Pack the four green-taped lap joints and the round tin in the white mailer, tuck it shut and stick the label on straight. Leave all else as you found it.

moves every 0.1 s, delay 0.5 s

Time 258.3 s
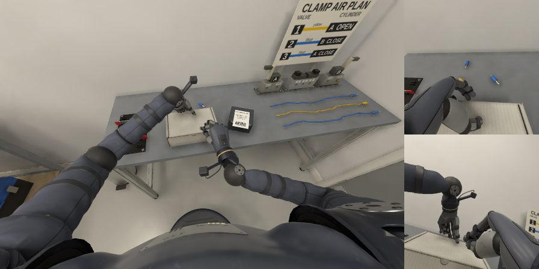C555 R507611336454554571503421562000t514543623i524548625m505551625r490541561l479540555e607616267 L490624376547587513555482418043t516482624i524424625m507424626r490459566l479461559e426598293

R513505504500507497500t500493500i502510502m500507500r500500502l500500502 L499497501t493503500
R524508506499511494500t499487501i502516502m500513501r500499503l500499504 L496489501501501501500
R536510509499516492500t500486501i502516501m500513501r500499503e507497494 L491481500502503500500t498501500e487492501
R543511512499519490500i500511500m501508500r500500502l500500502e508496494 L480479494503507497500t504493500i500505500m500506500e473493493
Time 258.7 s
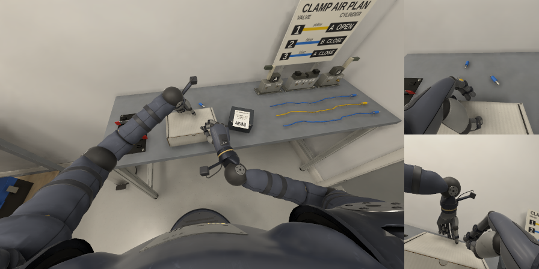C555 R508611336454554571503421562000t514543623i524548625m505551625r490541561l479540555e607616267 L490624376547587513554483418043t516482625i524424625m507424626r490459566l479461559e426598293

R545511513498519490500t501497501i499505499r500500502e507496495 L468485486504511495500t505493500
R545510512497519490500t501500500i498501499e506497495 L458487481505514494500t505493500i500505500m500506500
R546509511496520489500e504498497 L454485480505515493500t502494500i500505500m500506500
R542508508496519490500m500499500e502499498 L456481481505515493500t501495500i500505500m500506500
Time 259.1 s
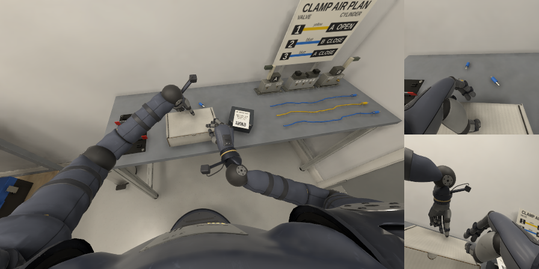C555 R516613338467557575506422562011t514533624i526559627m505560626r490540564l479539558e608616265 L489621376547587513554484417045t509484625i524424625m507424626r490459566l479461559e425597293

R535506504496516492500i500499500 L460480484505515494500t500495500i500505500m500506500
R524504501497511494500t500501501i499499500 L470483489504512496500t500495500i500505500m500506500
R511502500 L485491495t500495500i500505500m500506500
L497498498500502499500t500495500i500506500m500506500
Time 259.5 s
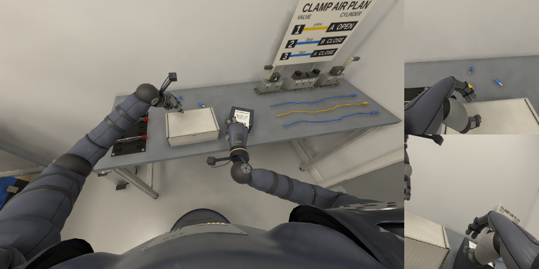C555 R536618343497562579512422561022t514528624i525565626m506565626r490540566l479539559e611614263 L475614370554583510538486409032t514477625i524430625m507431626r490459566l479461559e410596286

Lt500494500i500506500m500506500
Lt500494500i500506500m500506500
Lt500494500i500506500m500506500
R500500500 Lt500494500i500506500
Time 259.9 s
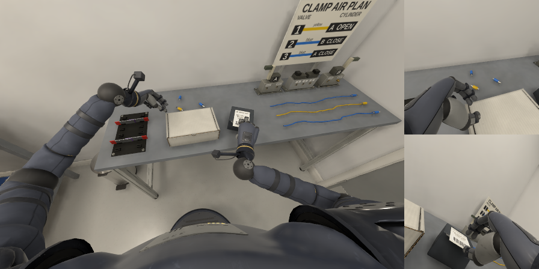C555 R550620345518564574516424562021t515529624i524565626m506565626r490540566l479539559e612613262 L461607364561579505520490403018t515471625i524436626m507439626r490459566l479461559e394592274

R500503502 Lt500494499i500505499
R501506504 Lt500494498i499504498m499503498
R501511506 Lt502483493i498508496m499508495r500500498l500500498
R501515508 Lt502480491i497509496m499510494r500500497l501500497
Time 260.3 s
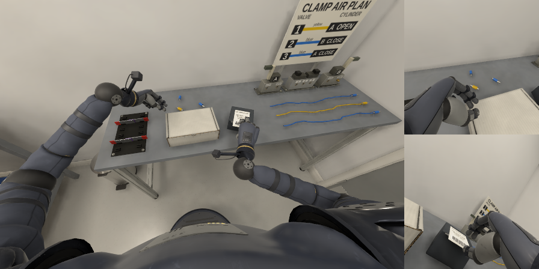C555 R550620345519565574516424563020t515529625i523565626m506564626r490540566l479539559e612613262 L461607363562578504519490402004t515464625i524444626m507446626r490459566l479461559e393592273

R502514510 Lt501490497i499505499m499505498
R503509511t500502500i500498500m500499500 Lt500498500i500501500m499501500r500500497l501499497
R503503512m500498500 Lt500499500r500500497
R503499511500501500500 Lt501498499r500500497l500500498
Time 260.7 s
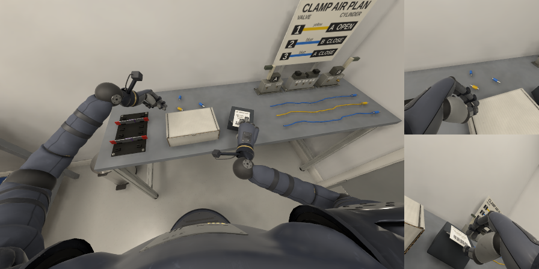C555 R550622346519564574516424562020t515529625i523565626m506564626r490540566l479539559e612614262 L461607363562578504519490402000t515458624i524449625m506450625r490459566l479461559e393592273

R502498508 Lr499499498l500499499
R501498505
L500500500t500497499r500499500
Ll500500501
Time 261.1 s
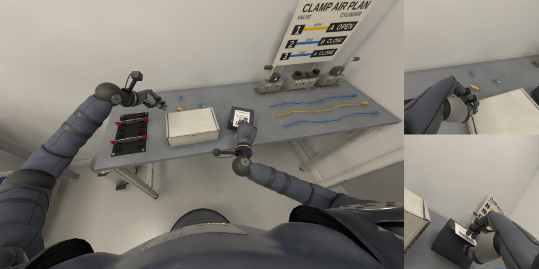C555 R551627351519564574516424562018t515530625i523563626m506564626r490540566l479539559e611614262 L461607363562578504519490402000t515458624i524449625m506450625r490459562l479460555e393592273

Ll500501501
R500499500
Rt500505500i500495500m500495500
Rt500506500i500494500
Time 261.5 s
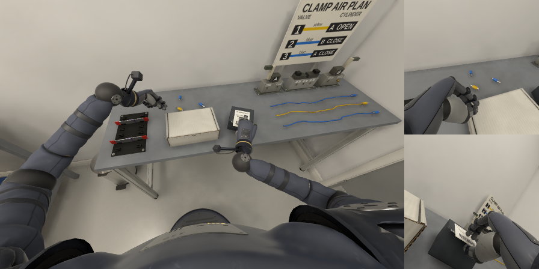C555 R552626354519564574516424562016t515531625i523563626m506563626r490540566l479539559e610614264 L461607363562578504519490402000t515458624i524449625m506450625r490459560l479459554e393592273

Rt500506500i500493500m500494500
Rt500506500i500493500m500494500
Rt500506500i500493500m500494500
Rt500502499i500497499m500499499
Rt501507497i499496498m500498498r500501499l500500499
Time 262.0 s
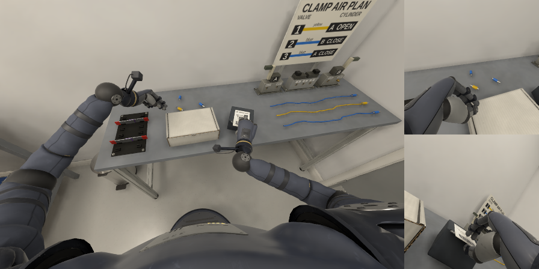C555 R552626354519564574516424562014t515532625i524561626m506561626r490540566l479539559e610614264 L461607363562578504519490402000t515458624i524449625m506450625r490458560l478460555e393592273

Ri499497498r500500497l500500497
Ri499498498
R500501500i499498498r500500497l501501497
R500500500i499498498r500500497
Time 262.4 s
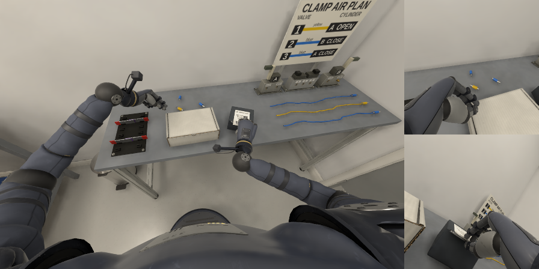C555 R552626354519564574516423562002t515538625i524554627m506555626r490540566l479539559e610614264 L461607364562578504519490402000t515458624i524449625m506450625r490458560l478460555e393592273

R501498501
R501496501i500498498r500501498l500500498e503496504
R501493501
R500490500500499500500
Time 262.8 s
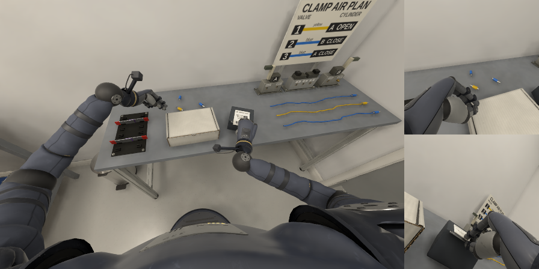C555 R552626354519564574516423562000t515539624i524553626m506554625r490540563l478539557e610614264 L461607364562578504519490402000t515458624i524449625m506450625r490458560l478460555e393592273

R500485497
R499478494
R496472492
R493468492i500502500m500498499r499501499
